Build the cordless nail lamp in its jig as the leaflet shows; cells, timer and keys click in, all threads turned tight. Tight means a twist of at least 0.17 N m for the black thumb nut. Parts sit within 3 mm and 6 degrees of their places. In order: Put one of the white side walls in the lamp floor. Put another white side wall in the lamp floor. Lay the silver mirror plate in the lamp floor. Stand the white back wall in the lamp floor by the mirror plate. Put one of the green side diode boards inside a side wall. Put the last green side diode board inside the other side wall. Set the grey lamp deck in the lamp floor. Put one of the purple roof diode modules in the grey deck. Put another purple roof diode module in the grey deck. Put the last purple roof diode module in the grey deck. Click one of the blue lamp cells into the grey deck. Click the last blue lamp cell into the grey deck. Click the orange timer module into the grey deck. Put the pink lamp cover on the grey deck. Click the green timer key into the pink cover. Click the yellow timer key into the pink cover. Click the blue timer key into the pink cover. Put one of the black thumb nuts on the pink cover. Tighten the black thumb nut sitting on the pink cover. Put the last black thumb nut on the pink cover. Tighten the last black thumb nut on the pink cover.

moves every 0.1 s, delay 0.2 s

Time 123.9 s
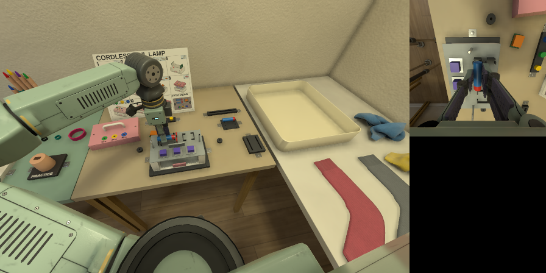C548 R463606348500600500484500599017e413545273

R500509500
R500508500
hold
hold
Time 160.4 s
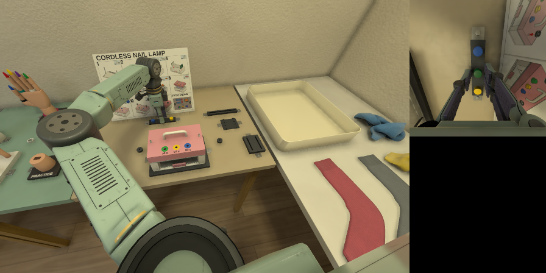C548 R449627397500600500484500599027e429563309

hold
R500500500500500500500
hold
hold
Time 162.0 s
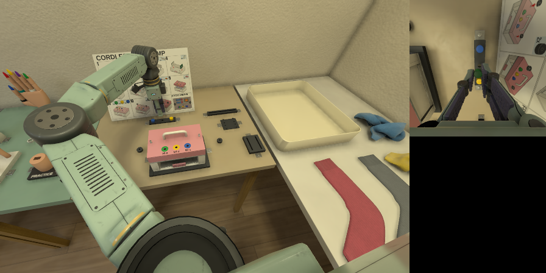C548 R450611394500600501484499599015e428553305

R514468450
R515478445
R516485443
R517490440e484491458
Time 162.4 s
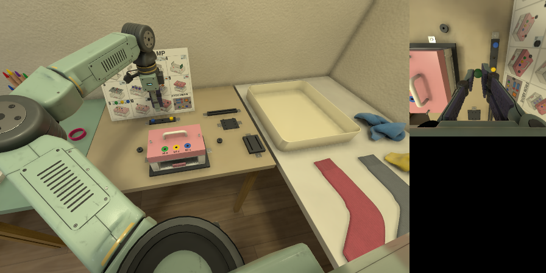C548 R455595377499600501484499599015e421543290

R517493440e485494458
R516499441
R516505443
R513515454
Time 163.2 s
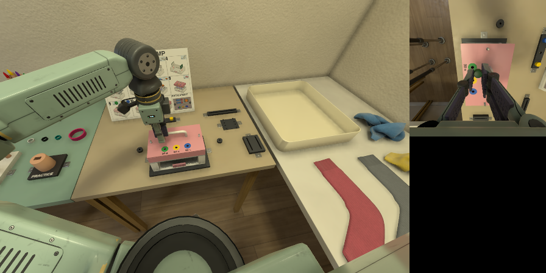C548 R465598336500600500484500599015e412542263

hold
hold
hold
hold
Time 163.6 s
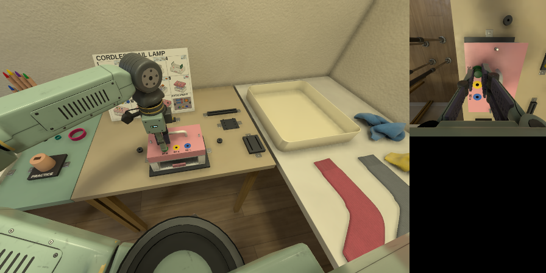C548 R466601335500600500484500599015e411543263

R500502500
R500504499
R500506499
R500506500
R500507500
R500507500
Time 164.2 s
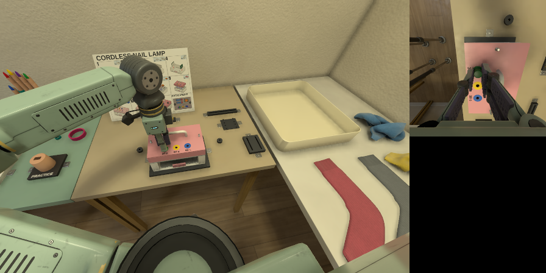C548 R466603335500600500484500599015e411543263

R500506500e498506501
R500507500
hold
hold
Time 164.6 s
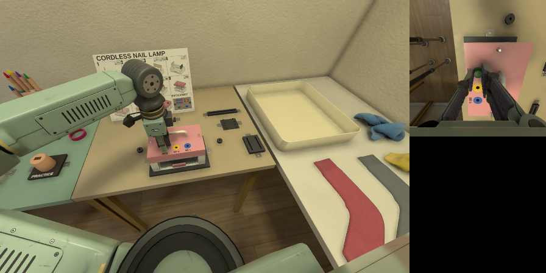C548 R466604335500600500484500599015e410545263

R500504500
R500501500500500500511
R500500500
hold
hold
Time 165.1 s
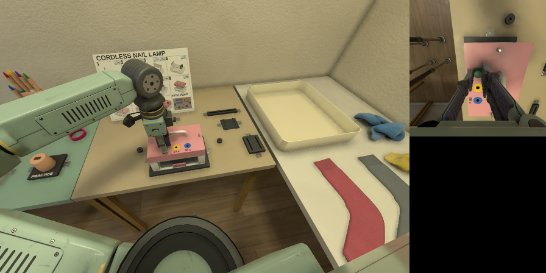C548 R466604335500600500483500599020e411544263

hold
hold
R500490500500501500500
R500479502500502500500
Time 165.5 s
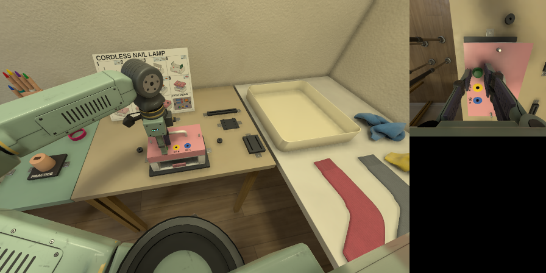C548 R466604335500600500483500599026e411544263

R499470511500505500500
R497469523499508500500
R495480540499512500500
R495494553500514500500
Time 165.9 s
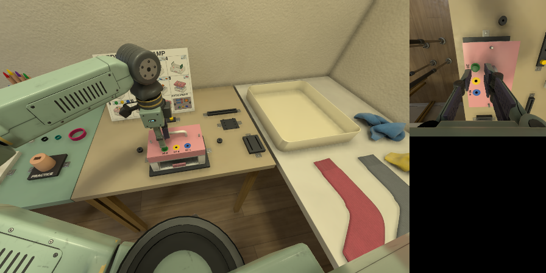C548 R465594339500600500490500600026e413541266

R494505561500516500500e512513550
R493509564501518500500e515516552
R493511566501520500500e519516552
R493511566501520501500e523515550
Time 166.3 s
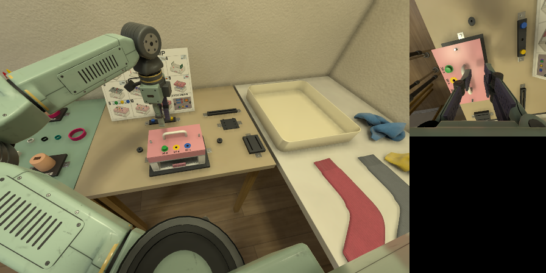C548 R464592359501600499509501600026e416542280

R493512563501519501500
R493517561501519501500
R494531551502518500500
R496544536502515501500
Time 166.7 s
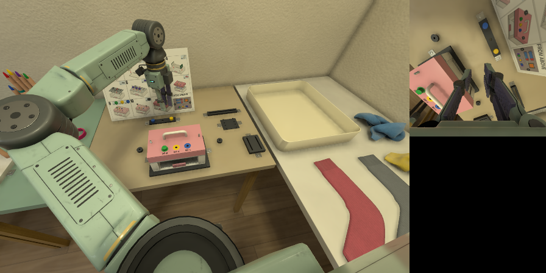C548 R461598388501600498539501592026e429550305

R497549522502513501500
R499547512501511501500
R499537505501507500500
R500525501501504500500
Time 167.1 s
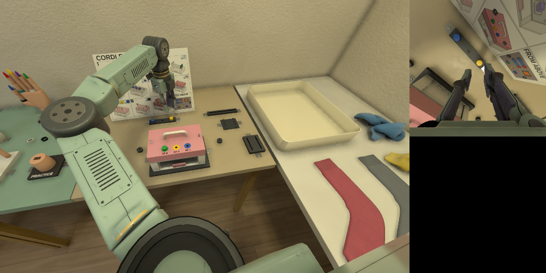C548 R460615399500600499555501583026e433560313

R500513500
hold
hold
hold
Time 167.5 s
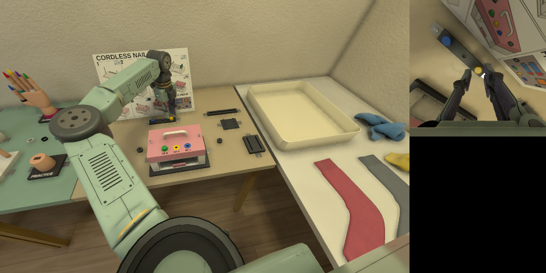C548 R460622399500600500558500581026e433563313

hold
R500506500
R501512500
R501515500
R501512501
R500506500
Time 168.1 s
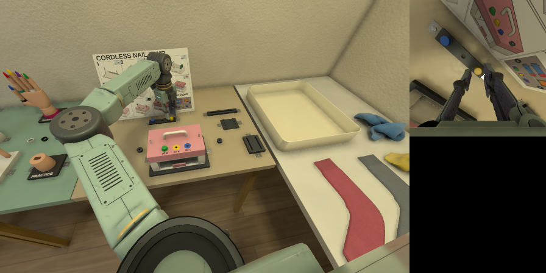C548 R460625399500600500558500581026e432565313

R500502500
hold
R500500500500500500474
hold
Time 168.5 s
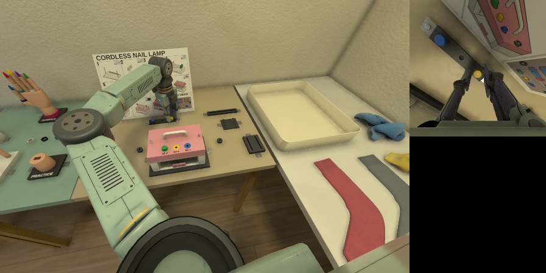C548 R460628399500600500558500581026e432566313

hold
hold
hold
hold
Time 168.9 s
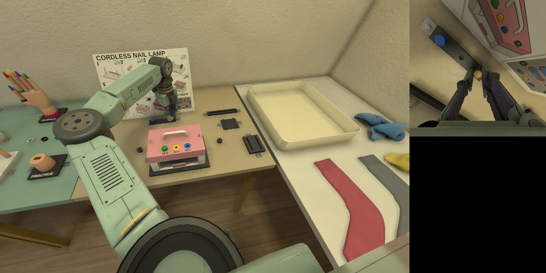C548 R460628399500600500558500581016e432566313

hold
hold
hold
hold
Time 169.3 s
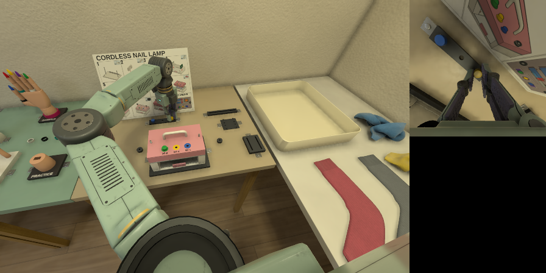C548 R460628399500600500558500581016e432566313

R500490500
R500478499
R501462494
R503454487
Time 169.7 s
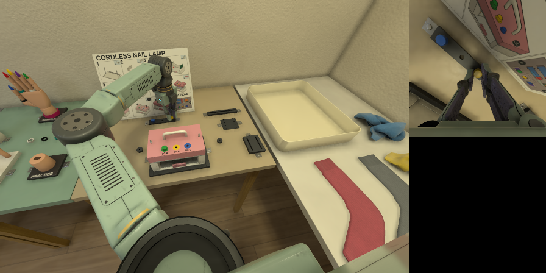C548 R460623399500600500558500581015e433564313

R507453473
R511460459
R514469447
R515476442e477487464
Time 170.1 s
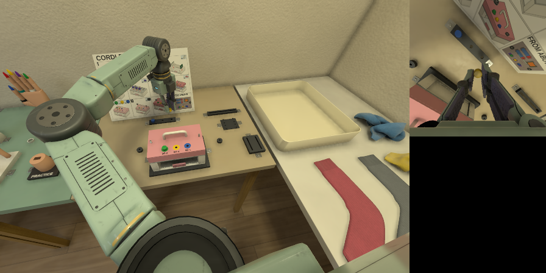C548 R462608391500600501558500581015e430557309

R516481440
R515482441
R516481440
R516482440
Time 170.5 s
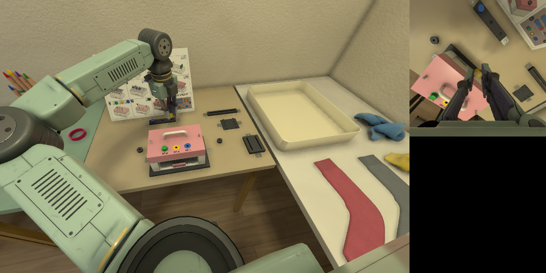C548 R469597365500600501558499581015e419548290

R515488446
R513496452e490498472
R510510463e491506480
R506523477e492511488
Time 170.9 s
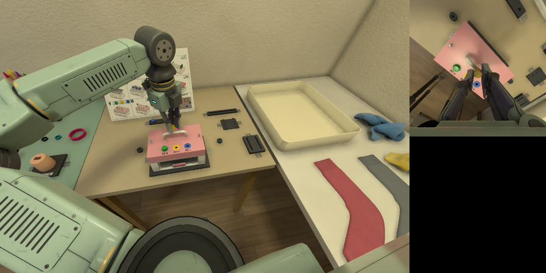C548 R474592343499600501558499581015e414544276

R503526489e494512495
R501520496
R501511499
hold
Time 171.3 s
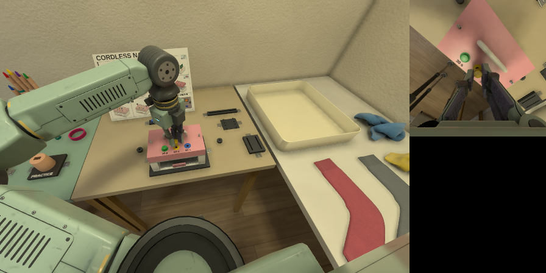C548 R476600336500600500558500581015e412548273

R500500500
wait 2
R500501500500499500500
R500503500
R500505500
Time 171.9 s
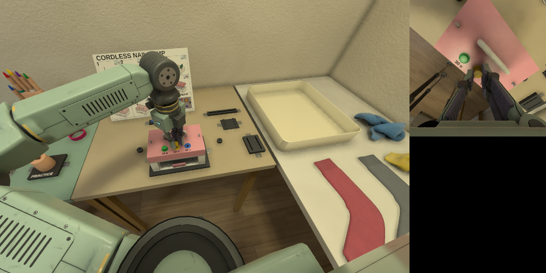C548 R476601336500600500558500581015e412549273

R500507500
R500507500
R500507500
R500506500
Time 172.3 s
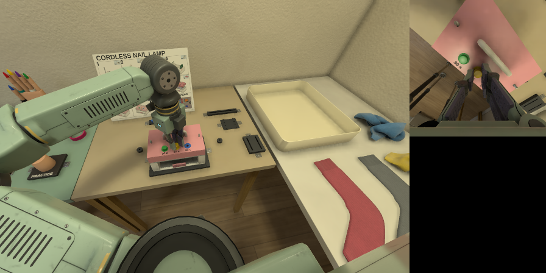C548 R476604336500600500558500582015e411550273

R500507500
R500506500500500500500
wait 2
R500503500
R500501500500500500510
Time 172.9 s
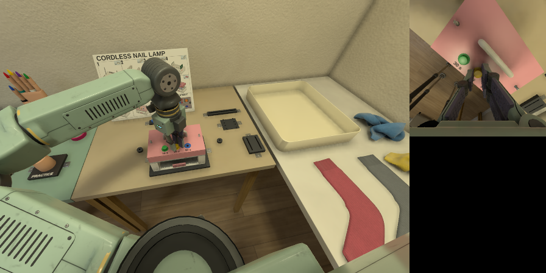C548 R476604336500600500558500582015e411550274

R500500500
hold
hold
hold
